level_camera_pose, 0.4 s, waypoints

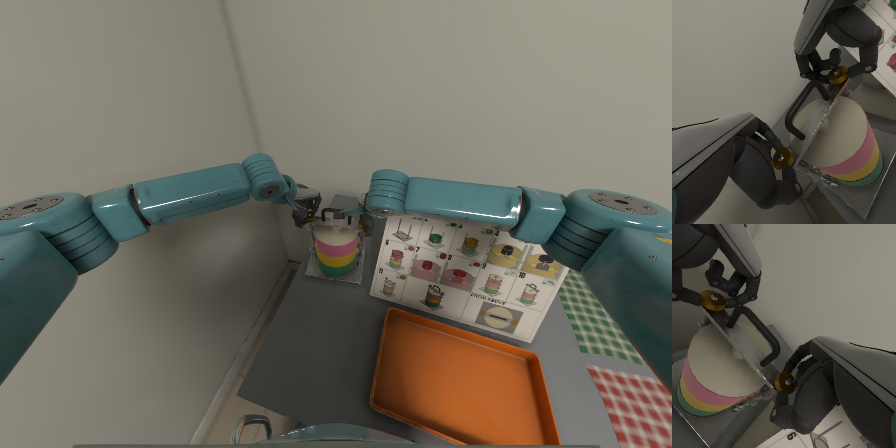R 76 440 415, 0 100 0, 2 0 100, 11, tips 13 29 107, 20 65 108, 6 44 75. L -75 439 443, 0 100 0, -49 0 -87, 13, tips 17 -27 106, 17 -66 108, 6 -45 63. Base. Head 0 46. Camera 629, 0 72 69, 100 0 0
R519610354500600500502500600011t500500500i500500500m500500500 L481610361500600500451500413013t500500500i500500500m500500500 B500500500 E500500

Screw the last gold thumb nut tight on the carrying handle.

R519610354500600500502500600019t505495500i497504500 L481610361499600500451500413000t499495498i502509496 E501500
